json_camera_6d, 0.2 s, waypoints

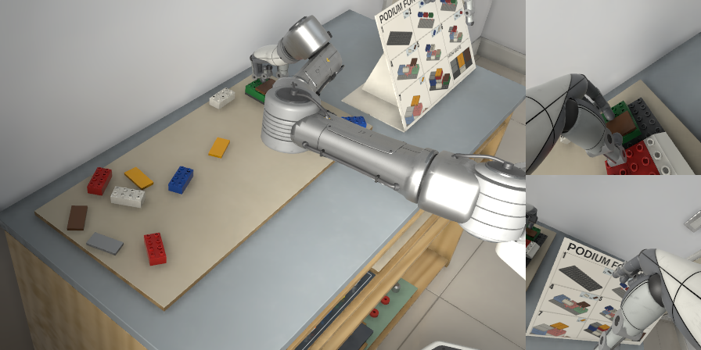R 430 -385 1517, -9 75 66, -54 -59 60, 104, tips 9 -10 133, 25 112 135, 7 113 135, -11 113 131. L 16 -228 1663, -6 70 71, 76 50 -42, 13, tips 16 -30 122, 18 -71 124, 7 -48 68, -11 -47 60. Base. Camera 979, 9 -74 -66
{"right": {"position": [0.430, -0.385, 1.517], "rotation": [-0.839, 0.304, -0.452, -0.537, -0.593, 0.599], "gripper": 0.104, "thumb": [0.009, -0.010, 0.133], "index": [0.025, 0.112, 0.135], "middle": [0.007, 0.113, 0.135], "ring": [-0.011, 0.113, 0.131]}, "left": {"position": [0.016, -0.228, 1.663], "rotation": [0.647, -0.516, 0.562, 0.760, 0.495, -0.421], "gripper": 0.013, "thumb": [0.016, -0.030, 0.122], "index": [0.018, -0.071, 0.124], "middle": [0.007, -0.048, 0.068], "ring": [-0.011, -0.047, 0.060]}, "base": [0.000, 0.000, 0.000]}

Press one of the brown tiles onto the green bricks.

{"right": {"position": [0.430, -0.385, 1.517], "rotation": [-0.839, 0.304, -0.452, -0.537, -0.594, 0.598], "gripper": 0.104, "thumb": [0.009, -0.010, 0.133], "index": [0.025, 0.112, 0.135], "middle": [0.007, 0.113, 0.135], "ring": [-0.011, 0.113, 0.131]}, "left": {"position": [0.015, -0.228, 1.663], "rotation": [0.646, -0.518, 0.561, 0.761, 0.494, -0.420], "gripper": 0.000, "thumb": [0.016, -0.034, 0.121], "index": [0.018, -0.067, 0.122], "middle": [0.007, -0.048, 0.068], "ring": [-0.011, -0.046, 0.061]}, "base": [0.000, 0.000, 0.000]}
